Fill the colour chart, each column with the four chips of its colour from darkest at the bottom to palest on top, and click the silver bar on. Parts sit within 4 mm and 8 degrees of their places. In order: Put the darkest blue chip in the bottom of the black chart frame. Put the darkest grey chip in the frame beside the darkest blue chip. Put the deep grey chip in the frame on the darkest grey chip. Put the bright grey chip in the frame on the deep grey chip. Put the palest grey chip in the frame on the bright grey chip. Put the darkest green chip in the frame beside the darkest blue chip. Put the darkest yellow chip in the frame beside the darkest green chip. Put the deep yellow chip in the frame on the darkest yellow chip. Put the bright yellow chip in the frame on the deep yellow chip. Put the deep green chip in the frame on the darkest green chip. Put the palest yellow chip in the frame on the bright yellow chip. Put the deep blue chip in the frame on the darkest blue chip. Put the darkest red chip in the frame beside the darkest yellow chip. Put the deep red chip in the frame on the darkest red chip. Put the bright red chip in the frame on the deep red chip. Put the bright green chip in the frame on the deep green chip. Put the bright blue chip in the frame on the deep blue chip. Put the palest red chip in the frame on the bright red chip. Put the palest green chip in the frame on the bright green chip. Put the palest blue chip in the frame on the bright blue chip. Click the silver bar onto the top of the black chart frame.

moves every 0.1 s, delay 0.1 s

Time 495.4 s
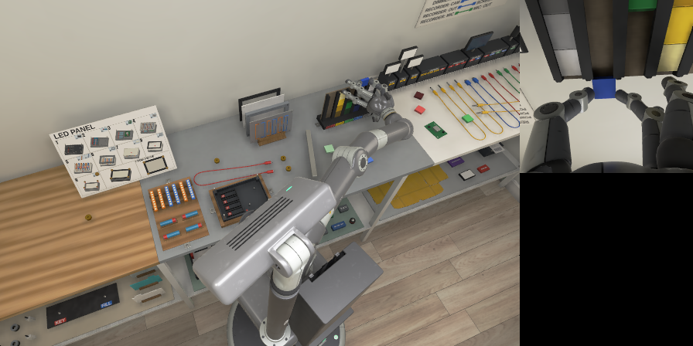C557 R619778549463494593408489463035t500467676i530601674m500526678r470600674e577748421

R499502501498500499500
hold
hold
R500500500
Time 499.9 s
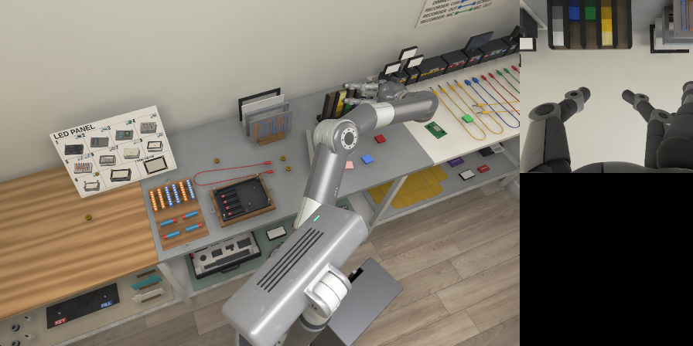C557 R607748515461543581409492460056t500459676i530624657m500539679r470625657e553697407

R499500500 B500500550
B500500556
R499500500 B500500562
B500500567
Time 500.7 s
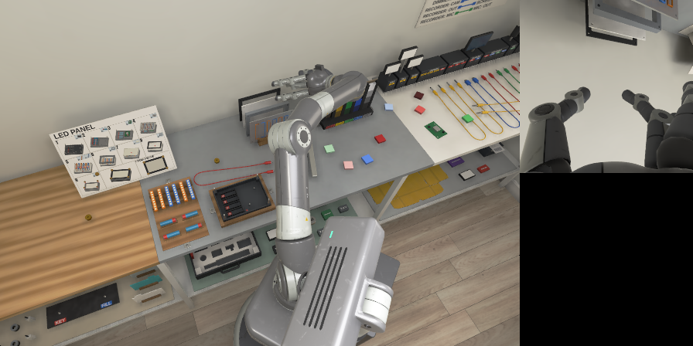C557 R530748525434543561429492430056t500459676i530624657m500539679r470625657e519696405

B500500581
B500500581
B500500582
B500500581
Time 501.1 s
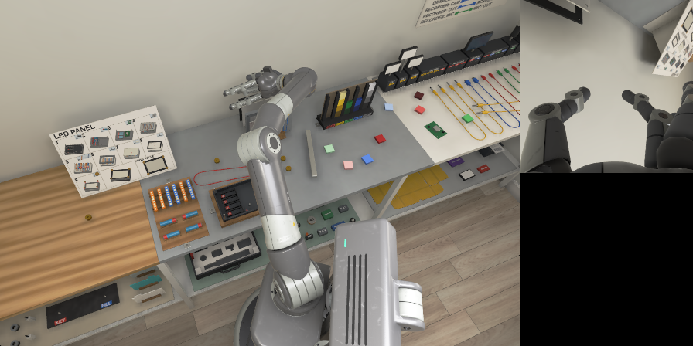C557 R479748516421543543449492414056t500459676i530624657m500539679r470625657e498696396

B500500579
B500500576
B500500573
B500500569
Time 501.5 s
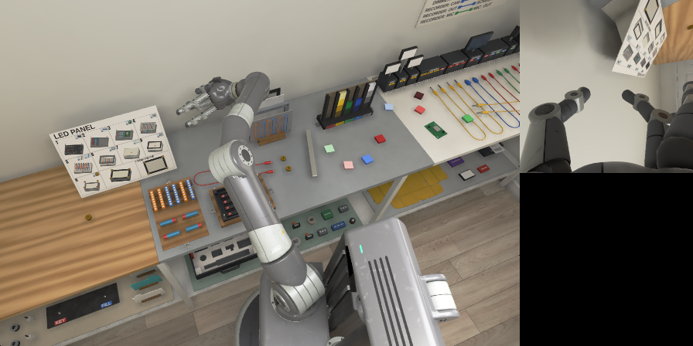C557 R433748494413543523471492405056t500459676i530624657m500539679r470625657e480696383

B500500565
B500500560
R501500500 B500500554
B500500548
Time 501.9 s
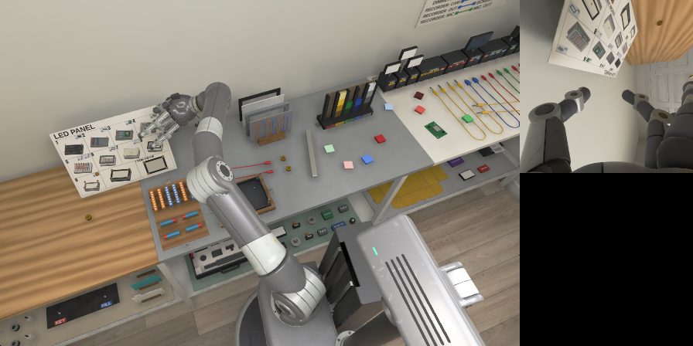C557 R399748469410543505491492401056t500459676i530624657m500539679r470625657e468696369

B500500541
B500500534
R501500501 B500500526
B500500519
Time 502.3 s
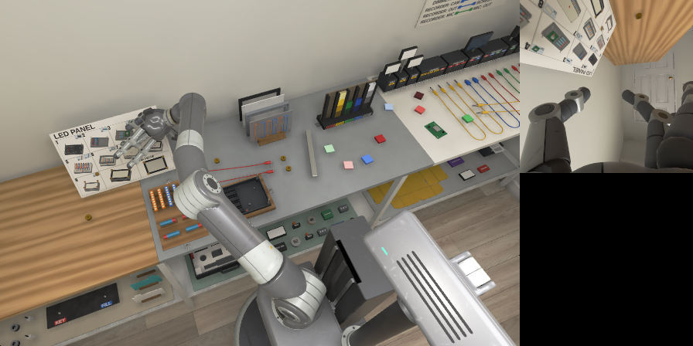C557 R381748449410543493504492400056t500459676i530624657m500539679r470625657e462696359

R501500501 B500500511
R501500501
hold
hold
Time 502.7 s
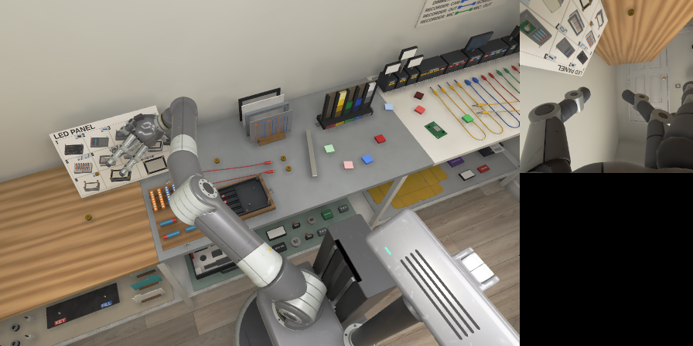C557 R376748443410543490508492401056t500459676i530624657m500539679r470625657e460697356

hold
hold
B498500500
B493500500
B487500500
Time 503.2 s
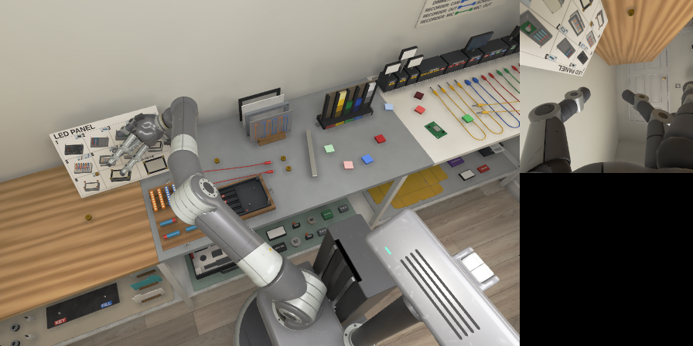C557 R376748443410543489508492401056t500459676i530624657m500539679r470625657e461697357

B481500500
B475500500
B470500500
B464500500
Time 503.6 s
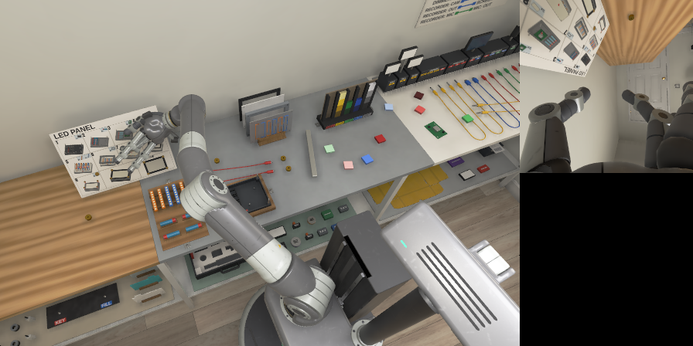C557 R384748446410543490508492401056t500459676i530624657m500539679r470625657e468697360

B459500500
B454500500
B449500500
B445500500
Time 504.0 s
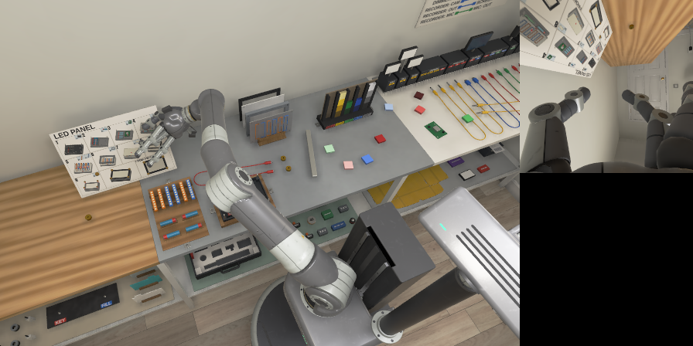C557 R400748453410543490508492401056t500459676i530624657m500539679r470625657e484697366

B441500499
B438500499
B435500500
B432500500
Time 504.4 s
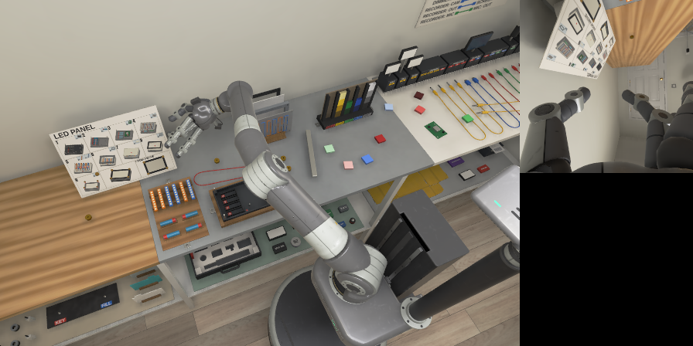C557 R424748463410543490508492401056t500459676i530624657m500539679r470625657e508697377

B430500500
B429500500
B429500499
B428500499
